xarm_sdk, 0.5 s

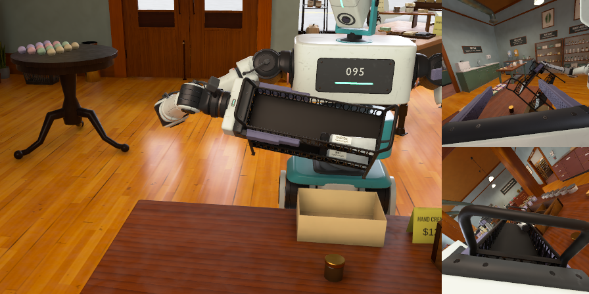R 431 -149 292, 14 98 -12, 60 -18 -78, 100. L 375 196 377, 47 -88 -7, -88 -48 1, 128. Camera 1506 -182 635, -92 -13 -36, -13 99 0
right.set_servo_cartesian([430.6, -149.4, 291.7, -98.4, -37.6, -3.0])
right.set_gripper_position(664)
left.set_servo_cartesian([375.2, 196.4, 376.8, 169.4, -86.0, -51.0])
left.set_gripper_position(850)

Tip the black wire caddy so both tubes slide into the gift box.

right.set_servo_cartesian([400.1, -149.7, 206.6, -86.6, -18.7, -11.4])
right.set_gripper_position(597)
left.set_servo_cartesian([374.7, 196.5, 377.0, 169.8, -86.0, -51.3])
